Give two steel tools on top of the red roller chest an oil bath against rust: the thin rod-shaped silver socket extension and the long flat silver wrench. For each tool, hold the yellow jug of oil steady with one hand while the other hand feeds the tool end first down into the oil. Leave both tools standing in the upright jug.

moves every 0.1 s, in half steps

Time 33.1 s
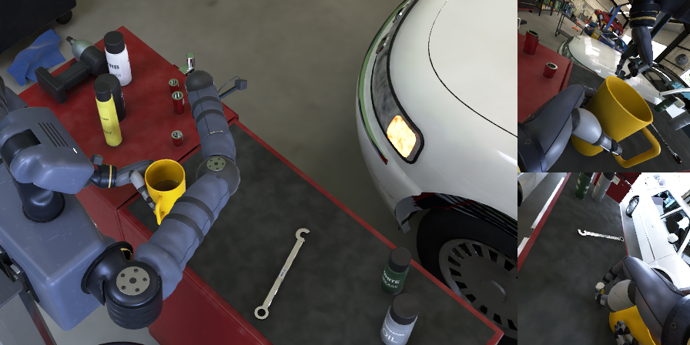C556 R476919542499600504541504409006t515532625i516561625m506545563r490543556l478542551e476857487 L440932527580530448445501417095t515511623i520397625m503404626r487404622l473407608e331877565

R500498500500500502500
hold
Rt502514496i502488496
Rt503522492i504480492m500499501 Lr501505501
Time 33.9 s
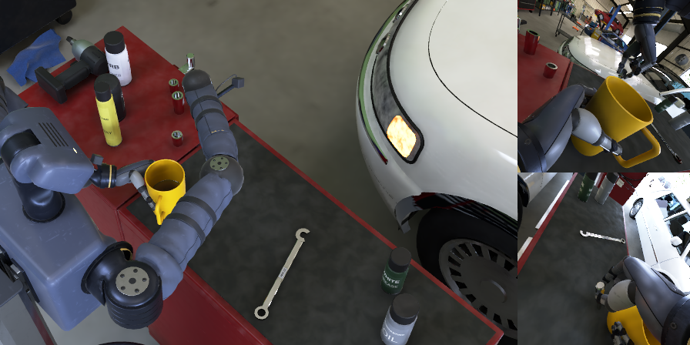C556 R475917541499600506546505412004t515533624i516560625m506544564r490543556l478542551e479855485 L440932527580530448445501417095t515511623i520398625m504404626r487404623l473407608e331877565

R484460488511468497500
R482458489513466497500
R484458490514466495500
R484458490512466495500
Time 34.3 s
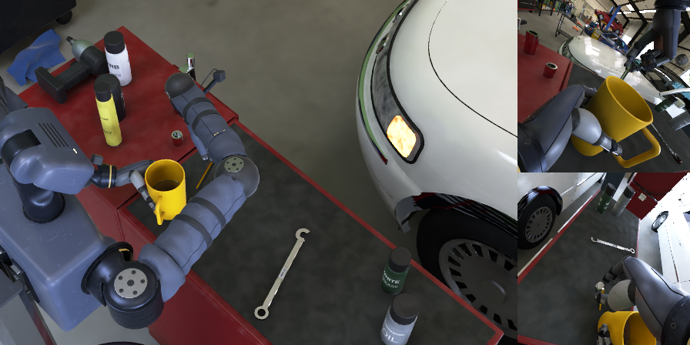C556 R472908540500599516567511427005t515533624i516560625m506545563r490543556l478542551e487847480 L440932527580530448445501417095t515511623i520397625m504404626r487404622l473407608e331877565

R484458490511466497500
R484458490511466497500e522454479
R484458488514466495500e515436479
R484458488514466495500e510426478
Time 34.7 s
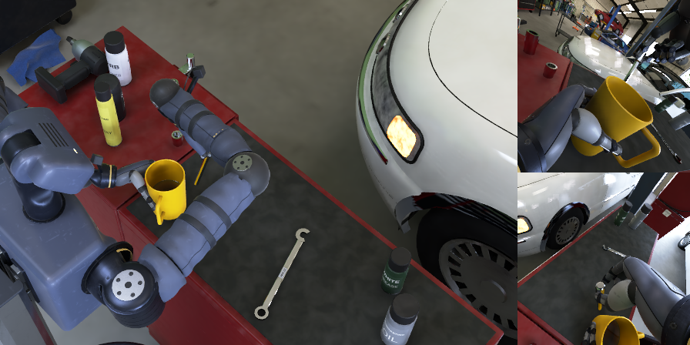C556 R468898538499597525584514448005t515533624i516560625m506545563r490543556l478542551e492837475 L440932527580530448445501417095t515511623i520397625m504404626r487404622l473407608e331877565

R484458488511468497500e513438472
R486456490511468497500
R486458490514466495500
R484460488514466495500
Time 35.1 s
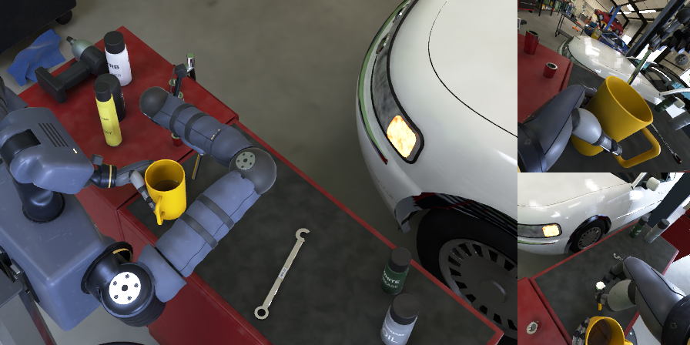C556 R465890536495594533594515470005t515533624i516560625m506545563r490543556l478542551e495826469 L440932527580530448445501417095t515511623i520397625m504404626r487404622l473407608e331877565

R482460488512466495500
R478462489512466495500
R477468486514466495500
R473470485513466497500
